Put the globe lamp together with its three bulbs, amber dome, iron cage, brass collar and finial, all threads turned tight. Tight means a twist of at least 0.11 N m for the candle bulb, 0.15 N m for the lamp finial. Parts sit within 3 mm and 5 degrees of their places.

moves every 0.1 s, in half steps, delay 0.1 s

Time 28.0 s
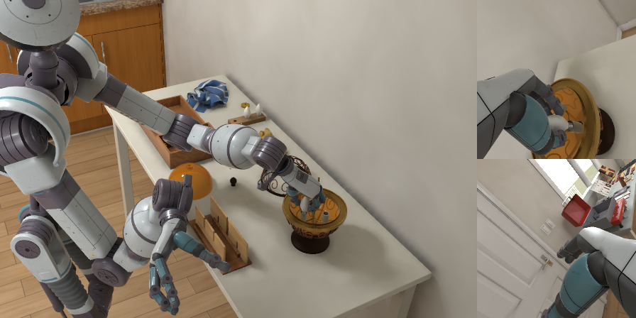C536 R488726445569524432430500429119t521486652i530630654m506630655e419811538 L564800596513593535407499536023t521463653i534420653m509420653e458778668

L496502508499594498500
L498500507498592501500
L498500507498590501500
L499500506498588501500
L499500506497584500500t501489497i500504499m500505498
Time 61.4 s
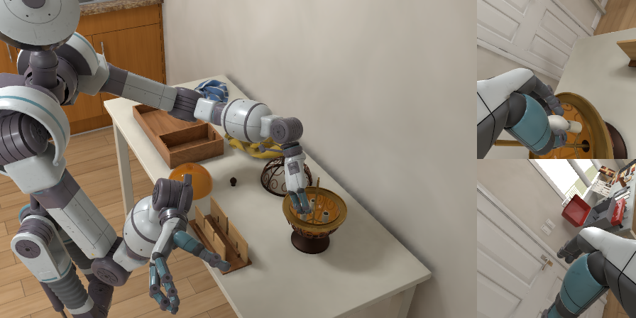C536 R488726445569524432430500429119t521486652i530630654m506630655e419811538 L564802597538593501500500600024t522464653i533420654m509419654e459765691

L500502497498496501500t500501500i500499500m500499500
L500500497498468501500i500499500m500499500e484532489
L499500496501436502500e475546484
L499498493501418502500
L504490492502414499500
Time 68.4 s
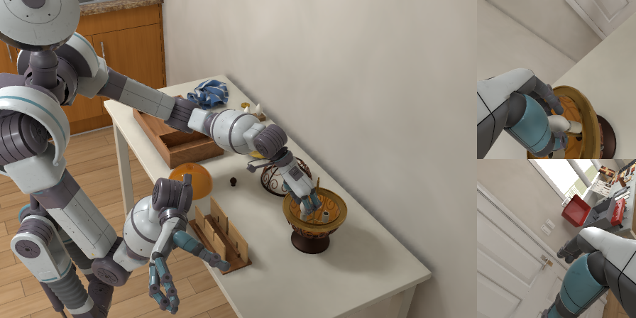C536 R488726445569524432430500429119t521486652i530630654m506630655e419811538 L564801596525593526429500570030t521468653i534416655m509419655e457772684

L500502503502510499500t502481495i499510497m500507496
L498504507500550497500t502476493i499512497m500511496
L499506508500574497500t501480495i499508498m500509497
L499504508500582500500t499480494i499510498m500510497
L499506506498584501500t496482494i499512497
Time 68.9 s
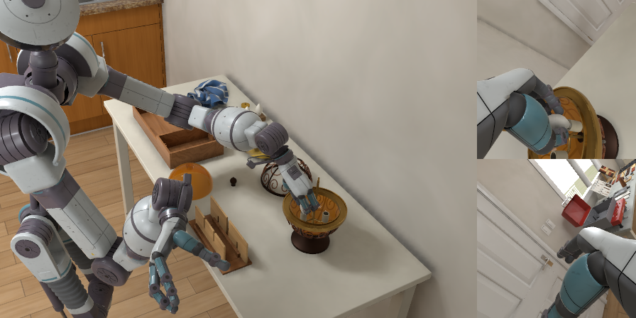C536 R487725445569524432430500429119t521486652i530630654m506630655e419811538 L564802597533593519451500587021t527461652i533418654m509421654e457771687

L500506503498584501500t494483494
L497504500498566501500t491484495i498514496
L500504500498534501500
Lt489483495
L498504497500504500500
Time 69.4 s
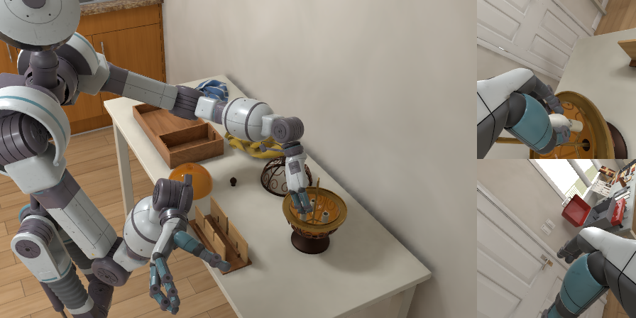C536 R488726445569524432430500429119t521486652i530630654m506630655e419811538 L564802598537593501498500600020t530461652i533418655m508423654e460763691

Lt488483494
Lt492484495i499512497m500507497
Lt494492498i500506499m500503499
Lt501500500i500499500m501500500
Lm500499500
Lt500501500
Li500499500m500499500
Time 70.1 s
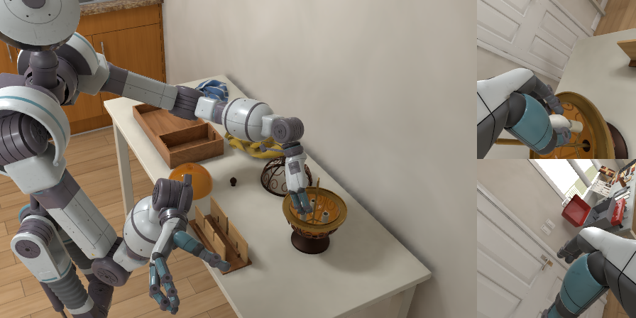C536 R488726445569524432430500429119t521486652i530630654m506630655e419811538 L564802597537593500499500600024t530463652i534417655m508421654e460763691

Lt500501500i500498500m500498500
Lm500497500
Lt500501500
Lm500499500
hold
L500488500m500501500
L500470500t500499500i500501500
L499444506500496500500t498503500i500497500m500496500
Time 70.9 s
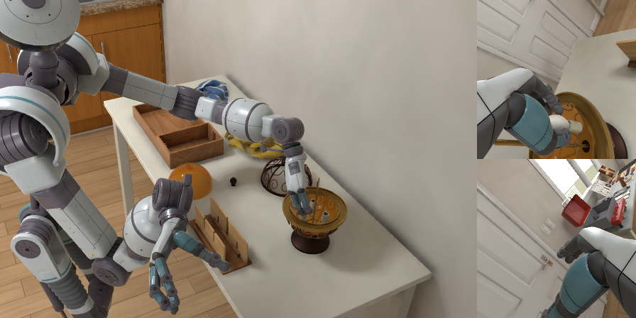C536 R488726445569524432430500429119t521486652i530630654m506630655e419811538 L564802597537593500500500600028t530465653i534415655m508418654e460763691

L495424514501492502500t495506500i500496500m501493500
L491426535500488503500t494506501
L487446558500482503500t494505501m501496500
L481478583500478503500
L479500600499474506500
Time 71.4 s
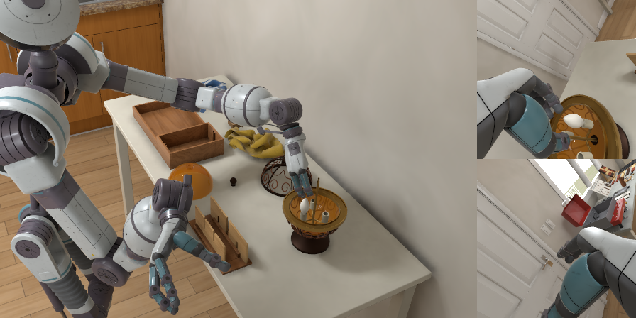C536 R488726445569524432430500429119t521486652i530630654m506630655e419811538 L562786604536593503491500600039t524471653i534412655m509412654e460758698

L478514608499470506500t499501500
L476518610498466504500
L475520608498462504500
L476520607499458506500t499500500
L476520607498454507500
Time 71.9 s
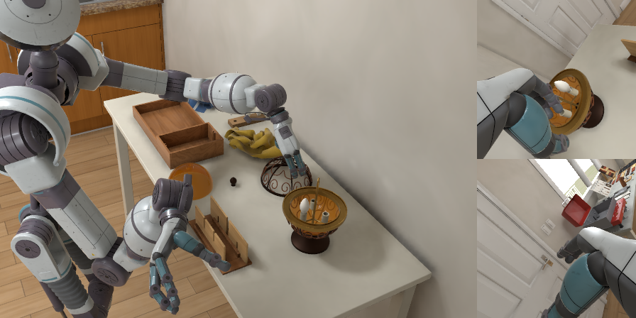C536 R488726445569524432430500428119t521486652i530630654m506630655e419811538 L556788631531594511464500593041t522473653i534411655m509411654e446759716

L478520608498450507500
L478520608496446505500
L478518606496444505500
L478518603495442506500
L482516597494442505500
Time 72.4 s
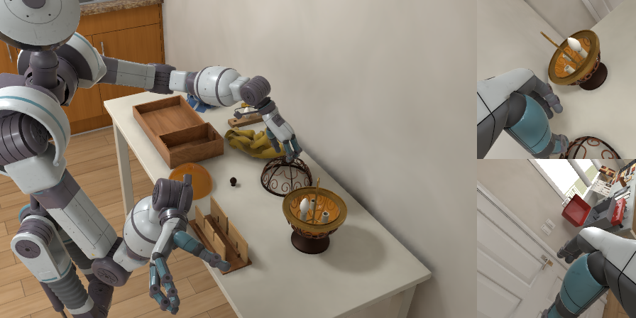C536 R488726445569524432430500428119t521486652i530630654m506630655e419811538 L549793659518596520426500568041t521473653i534411655m509411654e430759730

L482518595495440504500e458496530
L481516593495440504500
L481516590494440502500
L483516589494442502500
L481518590494442502500
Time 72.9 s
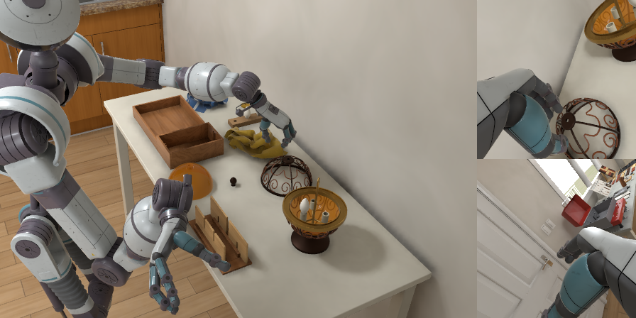C536 R488726445569524432430500428119t521486652i530630654m506630655e419811538 L544797684504598520402500521041t521473653i534411655m509411654e419759738

L482516592493440501500
L481518590494440499500
L480516591494440499500
L479516594494442499500
L477518598494442499500e480498510
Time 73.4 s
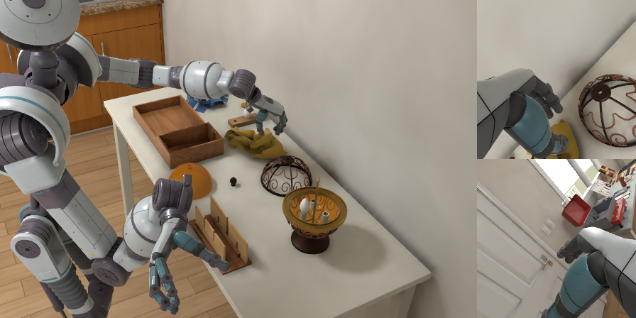C536 R488726445569524432430500429119t521486652i530630654m506630655e419811538 L538801707496599513405500468041t521473653i534411655m509411654e411760741

L478520603496440498500e482498509
L476520607495440496500
L475520608495444496500
L473522609498448497500
L474522611498450497500
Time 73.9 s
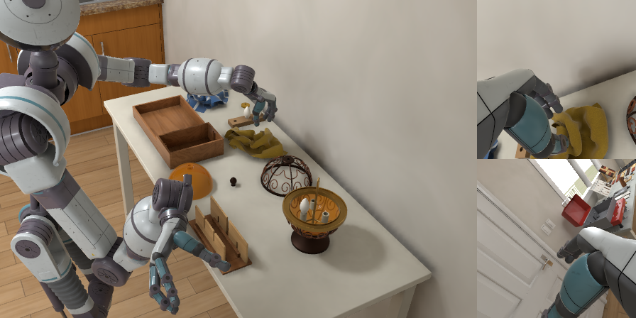C536 R488726445569524432430500428119t521486652i530630654m506630655e419811538 L532805734495600504434499425041t521473653i534411655m509411654e406761743

L474522611498454497500e486494508
L474520611499460496500
L473520612500464497500
L473524609499466498500
L475520608500470497500
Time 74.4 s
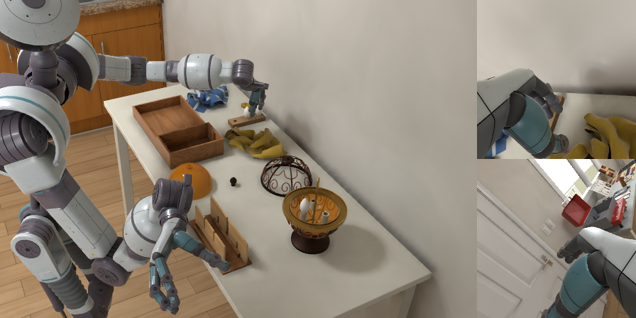C536 R488726445569524432430500428119t521486652i530630654m506630655e419811538 L526809759498600501464500407041t521473653i534411655m509411654e401760745

L477524604500474497500
L477530598500476497500e498494504
L482534575500482497500
L490534546502490499500
L495526519
